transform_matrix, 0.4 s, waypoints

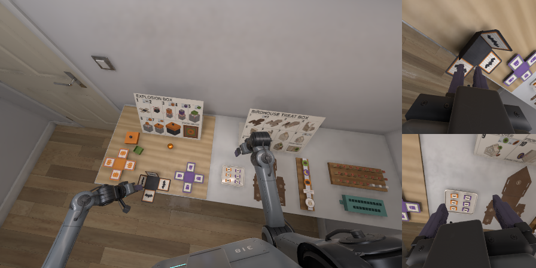R 359 -293 202, 0 0 -100, 0 -100 0, 94. L 297 335 113, 9 -28 -95, 19 -94 30, 22. Base. Camera 215 -11 988, 36 -7 -93, -20 -98 0
right matrix: 1.000 0.000 0.000 0.359 0.000 -1.000 0.001 -0.293 0.000 -0.001 -1.000 0.202; gripper: 0.094
left matrix: 0.978 0.185 0.093 0.297 0.205 -0.936 -0.285 0.335 0.035 0.298 -0.954 0.113; gripper: 0.022
base: 0.000 0.000 0.000

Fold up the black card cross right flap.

right matrix: 1.000 0.000 0.000 0.359 0.000 -1.000 0.000 -0.293 0.000 0.000 -1.000 0.202
left matrix: 0.674 0.673 0.305 0.243 0.739 -0.630 -0.241 0.329 0.030 0.388 -0.921 0.106
